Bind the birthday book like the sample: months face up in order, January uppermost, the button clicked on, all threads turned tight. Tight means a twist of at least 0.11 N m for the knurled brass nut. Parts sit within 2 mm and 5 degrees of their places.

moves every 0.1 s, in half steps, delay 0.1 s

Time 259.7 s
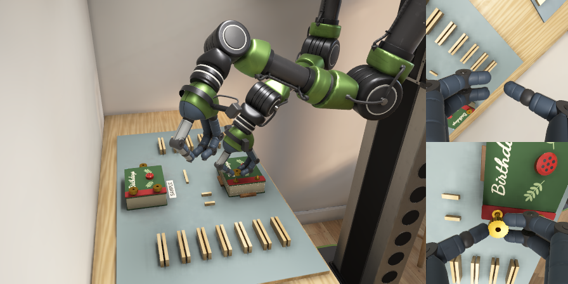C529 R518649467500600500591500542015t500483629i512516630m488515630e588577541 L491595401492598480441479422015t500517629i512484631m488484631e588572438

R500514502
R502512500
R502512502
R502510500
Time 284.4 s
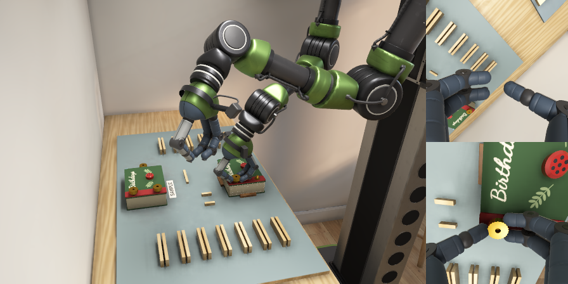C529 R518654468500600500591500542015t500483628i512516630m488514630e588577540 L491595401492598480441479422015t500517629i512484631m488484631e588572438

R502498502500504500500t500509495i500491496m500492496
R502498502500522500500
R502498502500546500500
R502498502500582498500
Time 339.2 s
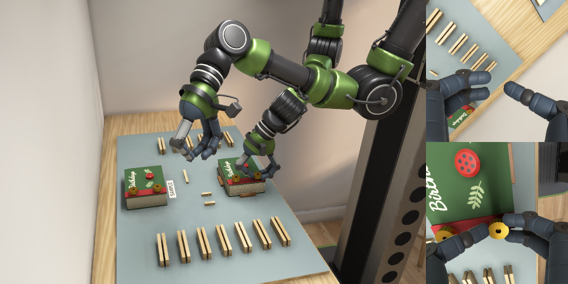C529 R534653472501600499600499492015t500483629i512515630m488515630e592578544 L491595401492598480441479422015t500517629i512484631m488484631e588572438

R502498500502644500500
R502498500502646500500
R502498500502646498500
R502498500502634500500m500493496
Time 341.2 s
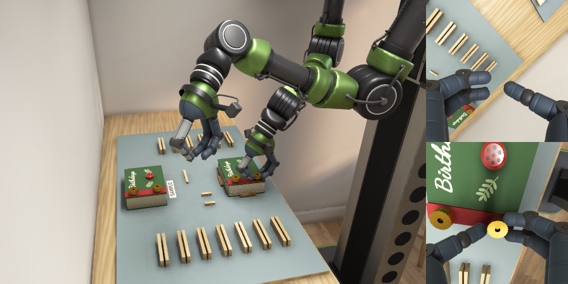C529 R534653471500600500588500548019t500479630i512516631m488515631e596578550 L492595401492598480441479422015t500517629i512484631m488484631e588572438

R500500502500560498500t500508496i500495497m500496497
R500500502500598498500t500512493i500493495m500493495
R500500500500626500500i500493496
R500498500500638502500t500510495i500492496m500492496
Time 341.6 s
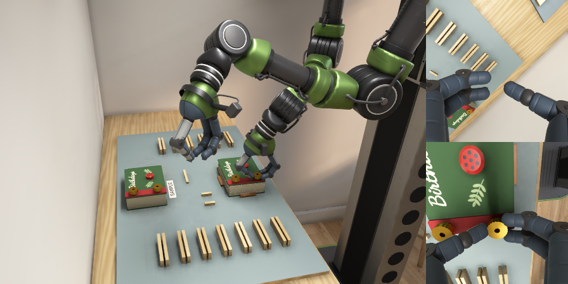C529 R534654471501600499600499501015t500482628i512514630m488514630e593578545 L491595401492598480441479422015t500517629i512484631m488484631e588572438

R502496500502644502500
R502496502502646500500
R502496502502646500500
R502498502502644498500
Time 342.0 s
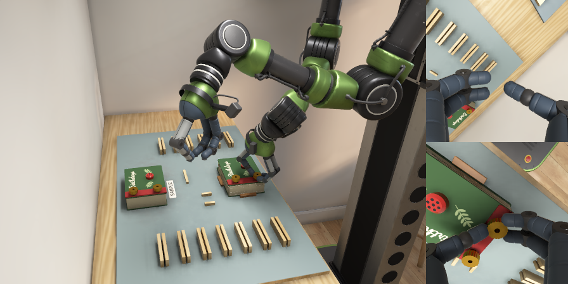C529 R534654471500600498564499423014t500482628i512514630m488514630e586576532 L491595401492598480441479422015t500517629i512484631m488484631e588572438

R502496502502614498500
R502496502502578498500t500508496i500494497m500493497
R502496502502532498500t500503499i500497499m500497499
R502496502500494500500t500499500i500501500m500501500
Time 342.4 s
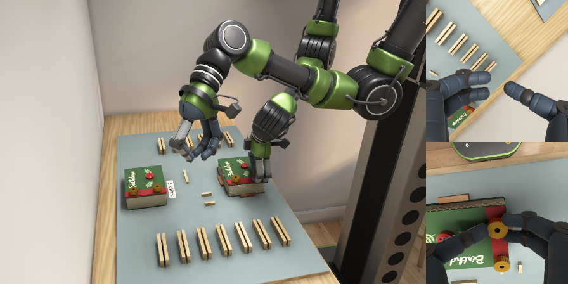C529 R534653472500600500515500401015t500482628i512514630m488514630e581574525 L491595401492598480441479422015t500517629i512484631m488484631e588572438

R502498500500444500500t500498500i500502500m500502500
R502498500498400500500t500497499i500503499m500503499
R502500500500370500500
R500498502500358502500i500501500
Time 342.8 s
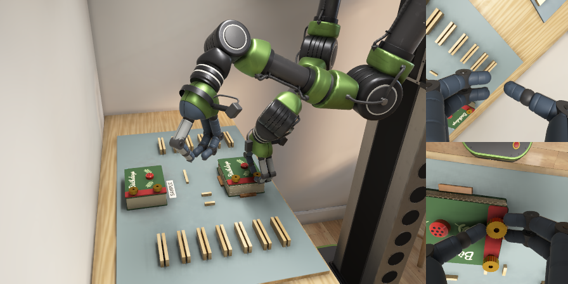C529 R534653471501600499560499420021t500479628i512517630m488517630e585575531 L492595401492598480441479422015t500517629i512484631m488484631e588572438

R500498502500354502500
R502498502500354502500t500501501i500502501m500502501
R502500502498358502500m500502501
R502500502498364502500t500499501i500500501m500500501
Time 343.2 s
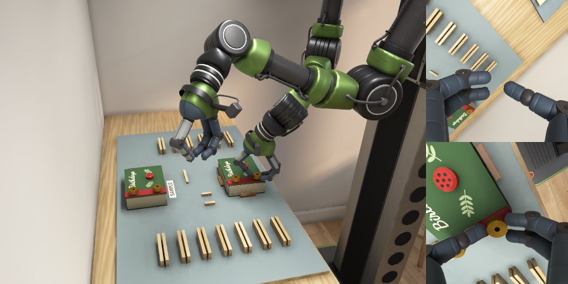C529 R534653471501600501600499496022t500479629i512518630m488518630e592578544 L492595401492598480441479422015t500517629i512484631m488484631e588572438

R500498500497388504500t500504501i500495500m500496500
R500496500495422503500m500495500
R500498500i500495499m500495500
R500500500498500500500t500500499i500499499m500500501
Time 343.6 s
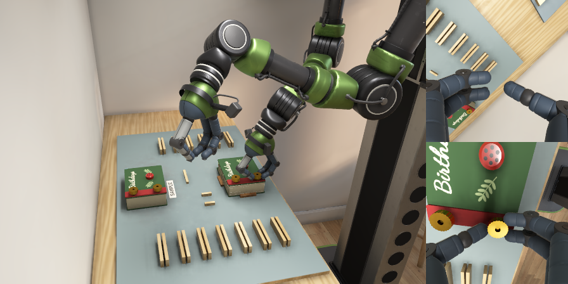C529 R534653471500600500588500548017t500481630i512516631m488515631e596578550 L491595401492598480441479422015t500517629i512484631m488484631e588572438

R502500500500542500500t500505497i500496498m500498498
R502500502500584500500t500508495i500494497m500495497
R502500502500616500500t500510494i500493496m500493496
R500498500500636500500i500493497
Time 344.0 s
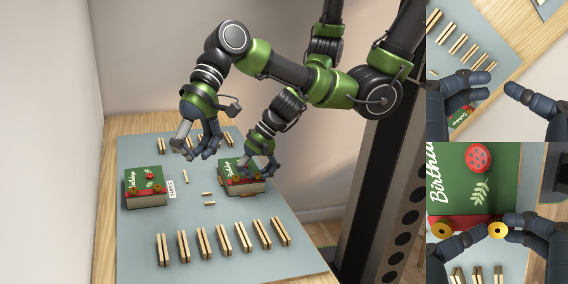C529 R534654471501600499600499509015t500482628i512515630m488515630e594578547 L491595401492598480441479422015t500517629i512484631m488484631e588572438

R502498500502642500500t500510495i500493497m500493497
R502496500502646500500
R502496500502646500500
R502496500502646500500t500509495
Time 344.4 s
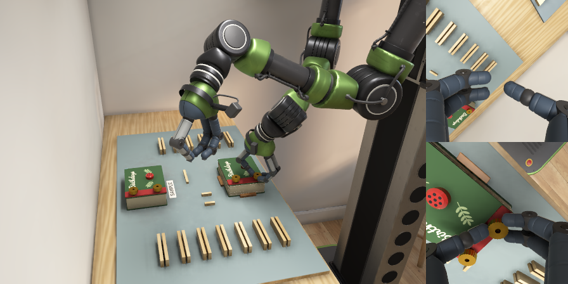C529 R534654472500600498571499430015t500483628i512514630m488514630e587576534 L491595401492598480441479422015t500517629i512484631m488484631e588572438

R502496500502628498500
R500496500502594498500
R500496500502550498500t500505497i500496498m500496498
R502496500502510498500t500501500i500499500m500499500
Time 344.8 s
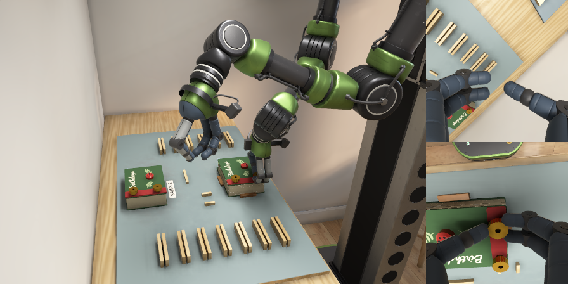C529 R534654472499600499517499401015t500483628i512514630m488515630e581574526 L491595401492598480441479422015t500517629i512484631m488484631e588572438

R502496500500466498500t500499500i500501500m500501500
R502498500500418500500t500498500i500503500m500503500
R502498500500380500500t500498499
R502500500500362500500
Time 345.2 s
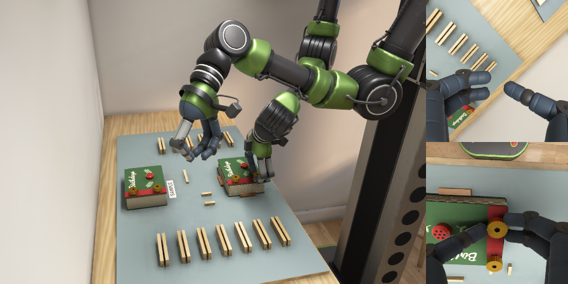C529 R534653471500600499553499415020t500480629i512517630m488517630e584575530 L491595401492598480441479422015t500517629i512484631m488484631e588572438

R502498502500356502500
R502498502500354502500
R502498502500356502500
R502500502498362502500
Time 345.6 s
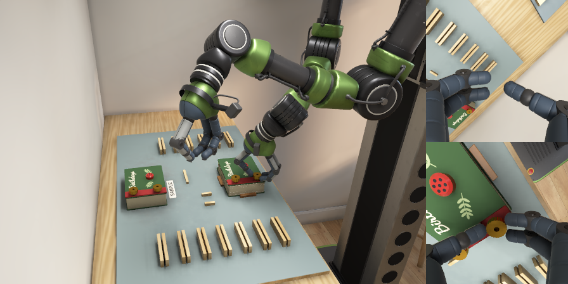C529 R534653471501600500599499488022t500479628i512518630m488518630e592578543 L492595401492598480441479422015t500517629i512484631m488484631e588572438

R500500502498376502500t500503501i500495500m500496500
R500498502497408504500
R500498500497442504500t500504501m500496500
R500498500498472502500t500500501i500499499m500500501
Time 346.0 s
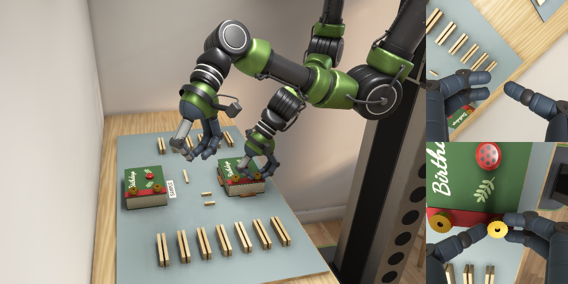C529 R534653471500600500588500547017t500481629i512515631m488515631e596578550 L491595401492598480441479422015t500517629i512484631m488484631e588572438

Rt500504497i500496497m500497498
Rt500508495i500493496m500494497
Rt500510493i500491495m500492495
Rt500509495m500493496
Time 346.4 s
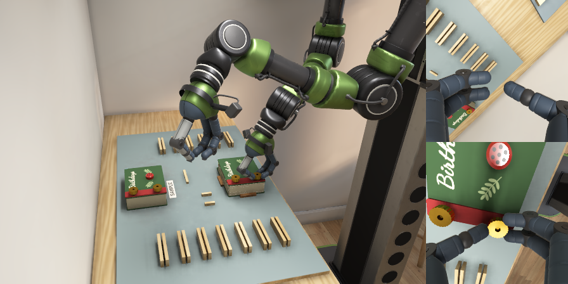C529 R534653471500600500586500551015t500483628i512515630m488514630e596578551 L491595401492598480441479422015t500517629i512484631m488484631e588572438

R502498502500504500500i500490496m500492497
R502498502500514500500
R502498502500534500500
R502498502500570498500i500491496
R502498502500604498500
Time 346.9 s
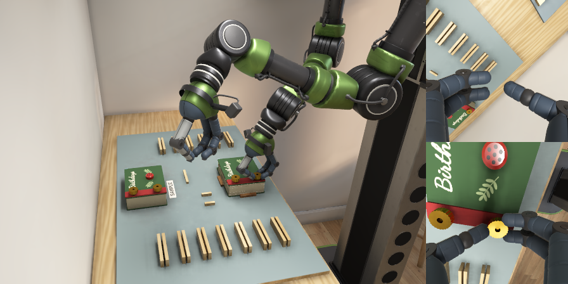C529 R534653471500600500592500540014t500483628i512514630m488513630e595578549 L492595401492598480441479422015t500517629i512484631m488484631e588572438

R502498502500628500500
R502498502502640502500
R502498500502644502500
R502498500502646500500
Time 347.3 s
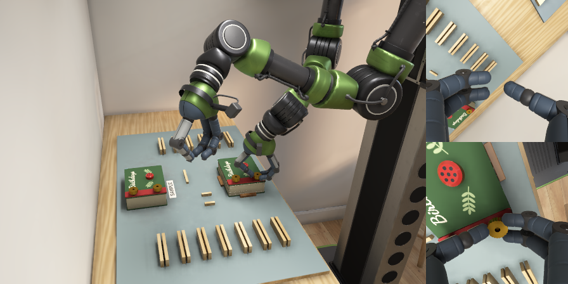C529 R534653471501600499594499465014t500483628i512514630m488513630e589577538 L491595401492598480441479422015t500517629i512484631m488484631e588572438

R502498500500646500500
R502498502502640500500
R502498502502608498500
R502498502502568498500t500507496i500494497m500495497
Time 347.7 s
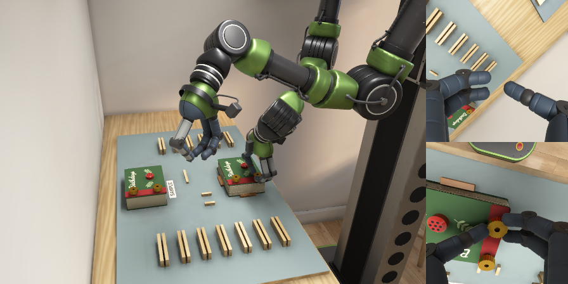C529 R534653472499600499534499406014t500482628i512514630m488513630e582574527 L491595401492598480441479422015t500517629i512484631m488484631e588572438

R502498500500522498500t500502499i500498499m500498499
R502498500500484500500t500499500i500501500m500501500
R502498500500436500500t500498500i500502500m500502500
R502498500500394500500t500497500i500503500m500503500
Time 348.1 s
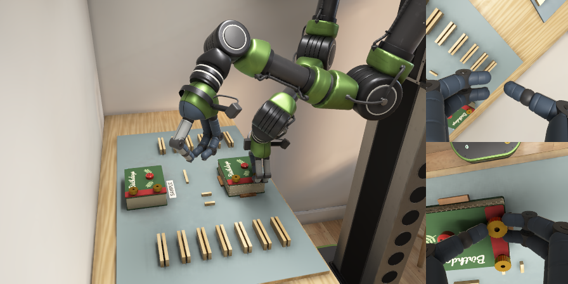C529 R534653471500600500523500403017t500481628i512515631m488514630e582574527 L491595401492598480441479422015t500517629i512484631m488484631e588572438

R502498502500366500500
R500498502500356502500
R502498502500356502500i500503500m500504500
R502500502500356502500t500501500
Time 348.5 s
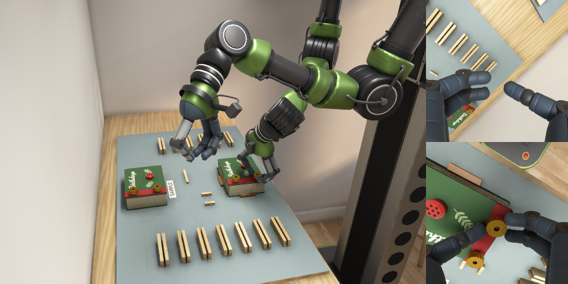C529 R534653471501600500585499448022t500478629i512518631m488516630e589577538 L492595401492598480441479422015t500517629i512484631m488484631e588572438

R502500502498360502500
R502500502498366502500t500501501i500497500m500498500
R500498500496394501500t500504501i500495500m500495500
R500496500495428503500
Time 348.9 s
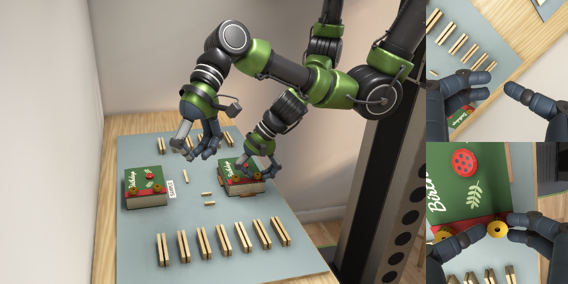C529 R534653471501600501596499529022t500479629i512519631m488518630e595578549 L491595401492598480441479422015t500517629i512484631m488484631e588572438

R498496500498470502500t500505500i500495500m500495500
R500498500500506502500t500501499i500498499m500499500
R502500500500552500500t500505497i500496497m500497498
R502500502500592500500t500509494i500493495m500494496
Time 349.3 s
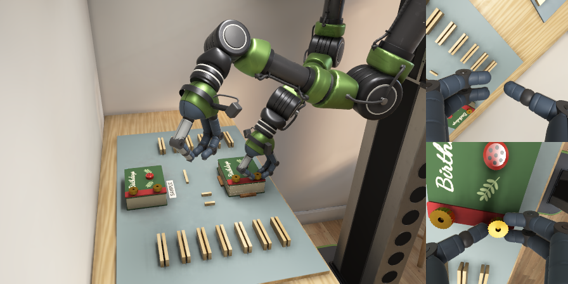C529 R534653471500600500590500544017t500482630i512516631m488515631e595578550 L492595401492598480441479422015t500517629i512484631m488484631e588572438

R502500502500622500500t500511494i500492496m500492496
R500498500500636500500m500493497
R502498500500644500500
R502496500500646500500m500493497
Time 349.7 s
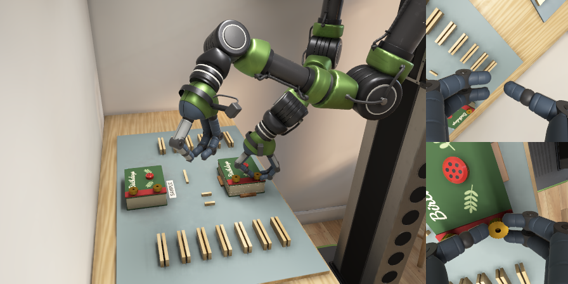C529 R534654471501600499596499473015t500483628i512515630m488515630e590577540 L491595401492598480441479422015t500517629i512484631m488484631e588572438

R502496500502646500500i500492497
R502496500502644500500
R502496500502622498500
R502496500502586498500t500509495i500493497
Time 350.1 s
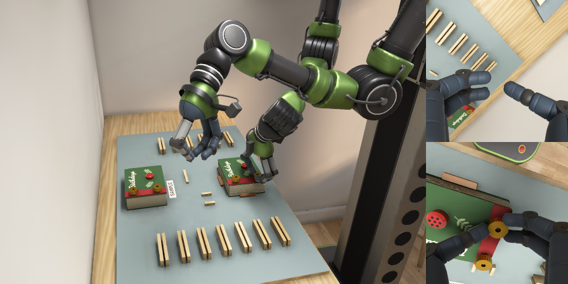C529 R534653472499600499541499409015t500483628i512515630m488514630e583574528 L491595401492598480441479422015t500517629i512484631m488484631e588572438

R502496500502540498500t500504498i500497499m500497499
R502498500500502498500t500499500i500501500m500499500
R502498500500476500500t500498500i500502500m500501500
R502498500500462500500t500498500i500503500m500503500
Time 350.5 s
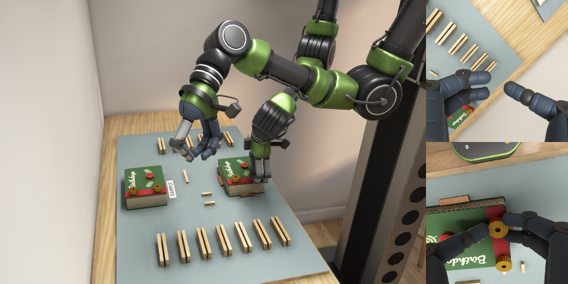C529 R534653472500600500519500402017t500481629i512515631m488515630e581574526 L491595401492598480441479422015t500517629i512484631m488484631e588572438

R502498502500454500500i500503500
R502500502500452500500t500499499
R502500502500452500500
R502500500500452500500
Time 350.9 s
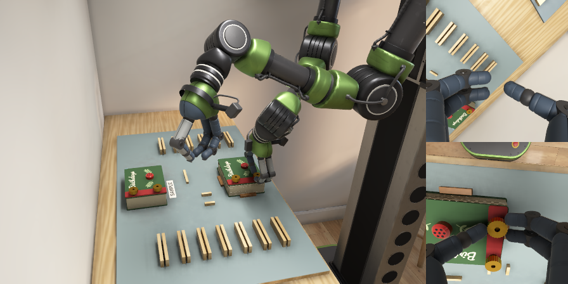C529 R534653471500600500545500411021t500480629i512518631m488518630e584575529 L492595401492598480441479422015t500517629i512484631m488484631e588572438

R502498500500452500500
R502498500498452502500
R502498500498452502500
R502500502500452502500
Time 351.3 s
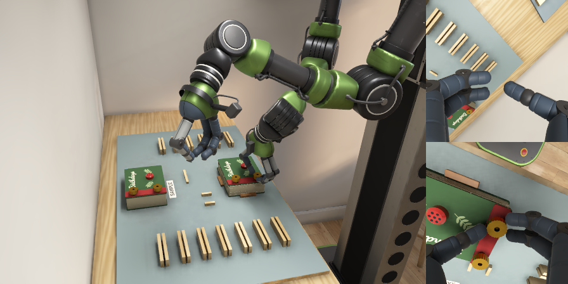C529 R534653471500600500569500428022t500479628i512519631m488518630e587576533 L491595401492598480441479422015t500517629i512484631m488484631e588572438

R500500502500452500500
R500500502500452500500
R500498500498432500500t500501501i500501500m500501500
R502500500498400500500t500500501m500502500
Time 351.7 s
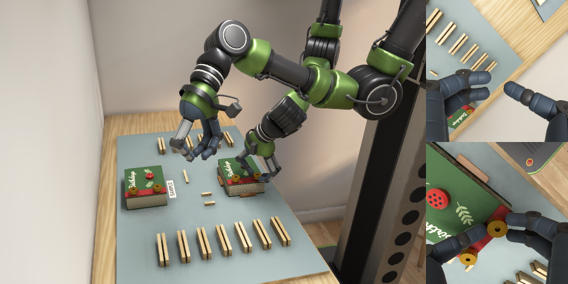C529 R534653471500600500587500452022t500479628i512519631m488518630e589577538 L491595401492598480441479422015t500517629i512484631m488484631e588572438

R502498502500376502500
R504498503500368502500i500501500
R502498502497382504500t500504501i500495500m500495500
R500498500498414502500m500495500
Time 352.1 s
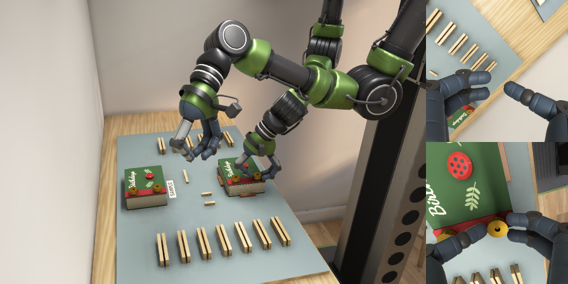C529 R535653471501600501598499522023t500479629i512519631m488520630e595578548 L492595401492598480441479422015t500517629i512484631m488484631e588572438

R498498500498454502500t500500501i500495500m500495500
R500498500498492502500t500498500i500499500m500495500
R502500500500532500500t500503498i500498499m500499499
R502500500500576500500t500509495i500495497m500496497
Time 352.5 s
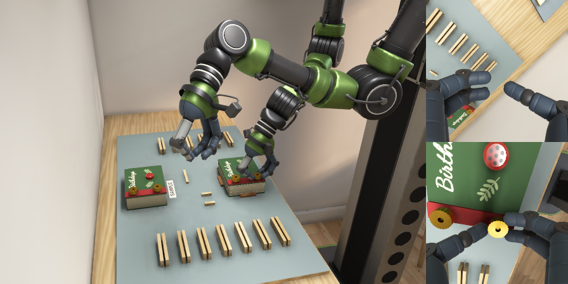C529 R534653471500600500589500546019t500480630i512516631m488515631e596578550 L491595401492598480441479422015t500517629i512484631m488484631e588572438

R502500500500612500500t500512494i500493496m500494496
R502498502500632500500t500509495i500494497m500495497
R502498502500642500500t500509496m500494498
R502498502502646500500t500510495i500493497m500494497
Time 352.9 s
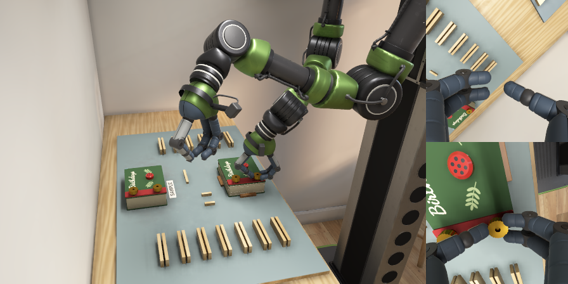C529 R534654472501600499598499482015t500483629i512514630m488515630e591577541 L491595401492598480441479422015t500517629i512484631m488484631e588572438

R502498498500460502500i500495498m500492497
Ri500496498m500491496
hold
hold
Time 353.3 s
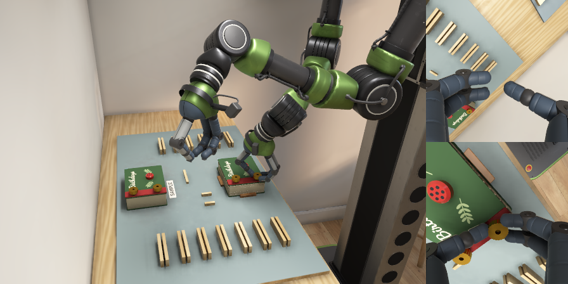C529 R534654472502600499598498479014t500483629i512513629m488515630e592578543 L491595401492598480441479422015t500517629i512484631m488484631e588572438

hold
Rt500505497i500497499m500496498
Rt500501500i500499500m500499500
Rt500499500i500501500m500501500
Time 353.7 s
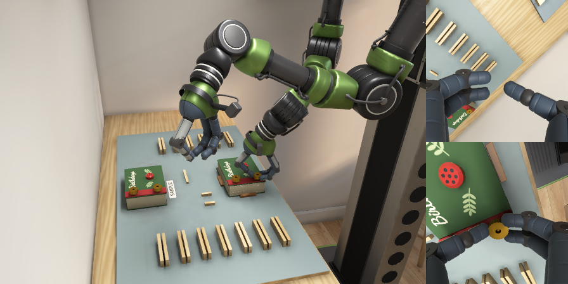C529 R534654472501600499599499488015t500483629i512514630m488515630e592578544 L491595401492598480441479422015t500517629i512484631m488484631e588572438

Rt500497500i500502500m500503500
Ri500503500m500503500
hold
hold
hold
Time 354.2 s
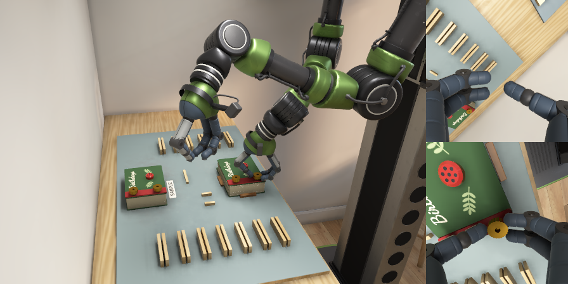C529 R534654471501600499599499489021t500479629i512517630m488518630e592578544 L491595401492598480441479422015t500517629i512484631m488484631e588572438

R500498500502494500500
R500498500502484502500
R498498498502476502500
R500498498502470502500
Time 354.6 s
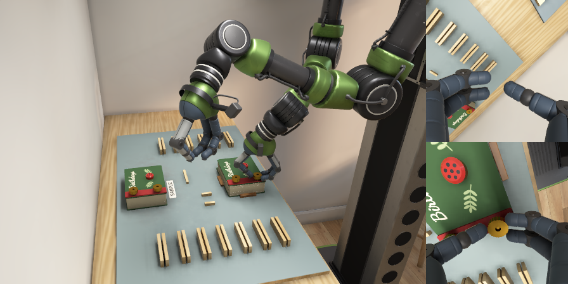C529 R534653471500600500600500496022t500479629i512518630m488518630e593578544 L491595401492598480441479422015t500517629i512484631m488484631e588572438

R500498500502468500500i500499499
R502498500500468500500
R502498500500472500500
Ri500498499
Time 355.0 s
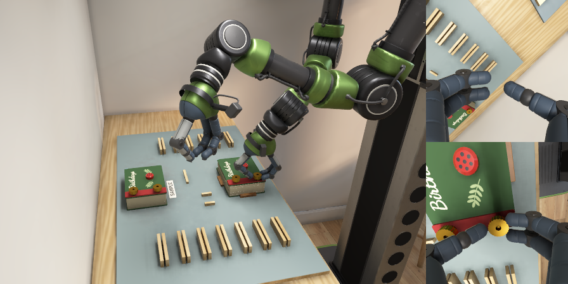C529 R534653471500600501599500515022t500479629i512518630m488518630e594578546 L492595401492598480441479422015t500517629i512484631m488484631e588572438

R500498502
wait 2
Ri500497499
Rt500504500i500500501m500496500
hold
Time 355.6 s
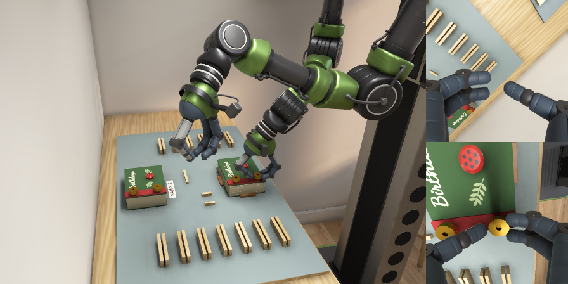C529 R534653471500600501598500518022t500480629i512518630m488518630e594578547 L492595401492598480441479422015t500517629i512484631m488484631e588572438

Rt500504500i500501500m500496500
Rt500504501m500501500
Rt500504498i500495498m500496498
Rt500509494i500490496m500492496
Rt500514489i500486494m500487493
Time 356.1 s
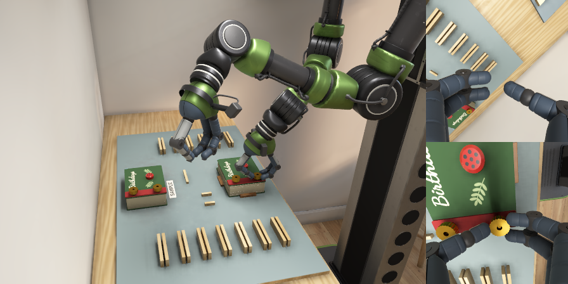C529 R534653471500600501598500518015t500484629i512518630m488516630e594578547 L491595401492598480441479422015t500517629i512484631m488484631e588572438

Rt500510493i500490496m500490495
R502498500500504500500t500509495m500492497
R502498500498512500500t500510494i500490496m500491496
R502498500498520500500
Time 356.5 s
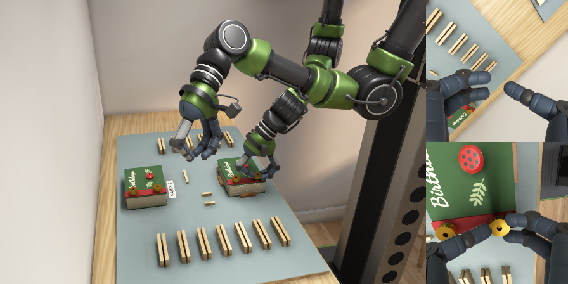C529 R534653471500600501599500516014t500485628i512518630m488514630e594578546 L491595401492598480441479422015t500517629i512484631m488484631e588572438

R502498500500524500500t500509495i500491496m500492496
R502498500500526502500
R502498500500526502500t500511494i500490496m500491496
R502498502500524500500t500512493i500489495m500490495
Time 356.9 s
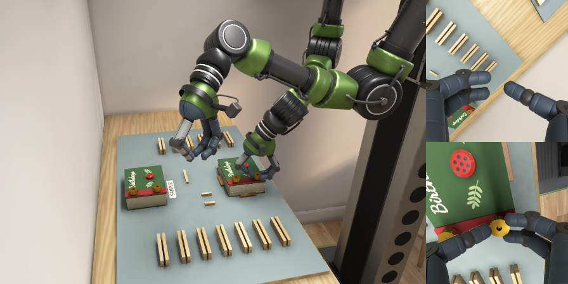C529 R534653471499600500600501501013t500485628i512517630m488514630e593578545 L491595401492598480441479422015t500517629i512484631m488484631e588572438

R502498502500518500500t500514491i500488494m500489494
R502498500500498500500
hold
hold
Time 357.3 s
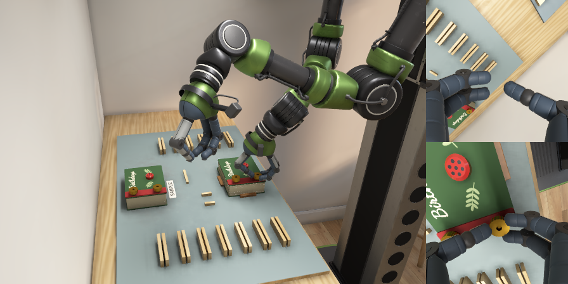C529 R534653471500600500600500498013t500485628i512517630m488513630e592578544 L491595401492598480441479422015t500517629i512484631m488484631e588572438

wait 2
Rt500511493i500490495m500491495
Rt500505497i500495498m500496498
R502498502t500499500i500500501m500501500
Rt500498500i500502500m500502500
Rt500497500i500503500m500503500
Rt500497500i500504500m500504500
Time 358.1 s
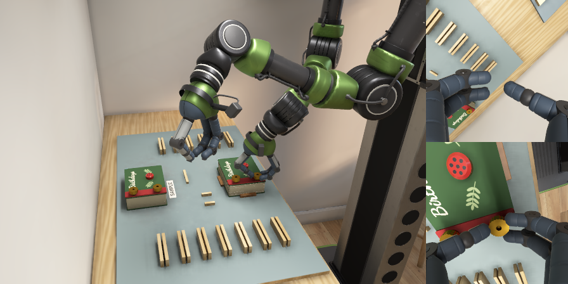C529 R534653471500600500600500498017t500483628i512519630m488515630e593578544 L492595401492598480441479422015t500517629i512484631m488484631e588572438

Rt500493500i500507500m500509500
Rt500494501m500510500
Ri500502500m500506500
Rt500498501
